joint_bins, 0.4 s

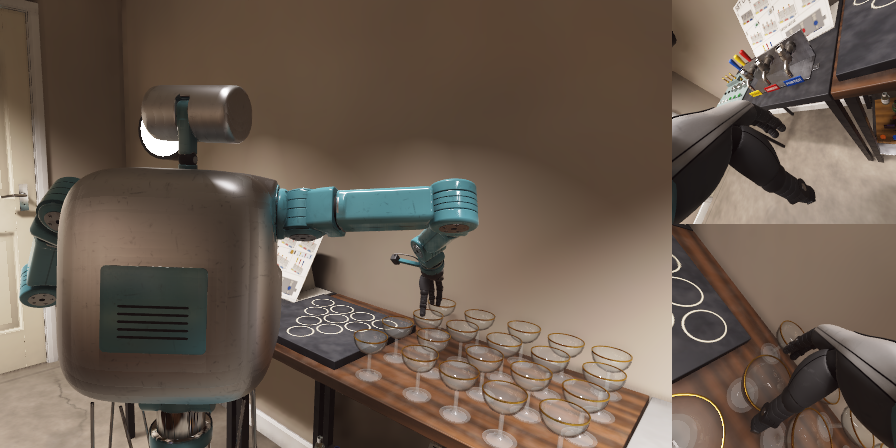R joints 71 112 -91 114 55 -36 55, 330 -588 128, -1 0 -100, 87 -50 -1, 96, tips 15 -10 124, 21 103 125, 4 103 126. L joints 39 35 -68 142 8 -107 74, 347 115 91, 0 0 -100, -100 0 0, 88, tips 15 5 124, 21 -98 125, 4 -98 125. Torso joints 313. Base. Camera -902 -270 555, 99 -4 -16, -3 -100 4

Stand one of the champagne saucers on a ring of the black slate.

129 123 118 126 112 134 142 243 128 131 129 128 125 129 128 127 128 128 128 128 128 128 128 128 234 128 128 128 128 128 128 128 128 128 128 128 128 128
